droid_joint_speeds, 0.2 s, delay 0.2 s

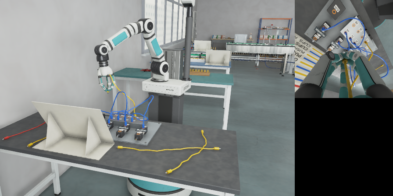R joints 21 20 97 8 66 -117, 566 -154 1089, -1 14 -99, -5 99 14, 9, tips 0 -11 146, 12 -4 147, 9 11 146, -8 10 146, -10 -3 146. Torso joints 704. Base. Camera 1865 763 1499, -86 -42 -29, -44 90 1

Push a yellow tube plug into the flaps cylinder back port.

[-0.01, 0.02, -0.02, 0.00, 0.01, 0.01, 1.00, 0.000, 0.000, 0.000, 0.000, 0.000, 0.000, 0.000, 0.000, 0.000, 0.000, 0.000, 0.000, 0.000, 0.000, 0.000, 0.000, -0.003, 0.001, 0.00]
